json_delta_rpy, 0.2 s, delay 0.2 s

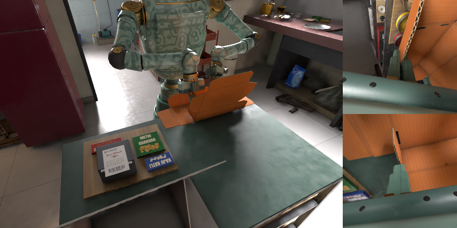R 498 -110 906, 31 -1 -95, 1 100 -1, 0. L 342 92 862, 47 -42 -78, 85 -1 52, 3. Base. Camera 1114 -472 1412, -73 30 -61, 39 92 -2

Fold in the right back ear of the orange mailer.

{"right": {"position": {"x": -1.8, "y": 0.1, "z": -1.0}}, "left": {"rotation": {"roll": 0.1, "pitch": 0.0, "yaw": 0.1}, "grip": 0.00}}
